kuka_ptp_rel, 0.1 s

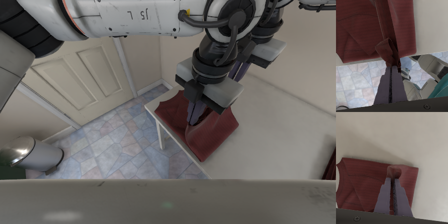R joints 125 42 -118 102 -73 84 -77, 473 -240 1025, 9 -10 -99, -77 -64 0, 8. L joints 104 0 -85 98 -76 92 -131, 325 -76 1015, 0 0 -100, -77 -64 0, 2. Torso joints 354. Base. Head 0 55. Camera 142 0 1312, 57 0 -82, 0 -100 0

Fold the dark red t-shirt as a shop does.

R: PTP_REL {A1 -0.58, A2 -0.78, A3 0.07, A4 -0.85, A5 -0.07, A6 -0.28, A7 -0.05}
R: GRIP(4.6)
L: PTP_REL {A1 -0.30, A2 0.54, A3 -0.24, A4 0.04, A5 -0.29, A6 -0.09, A7 -0.56}
L: GRIP(1.0)
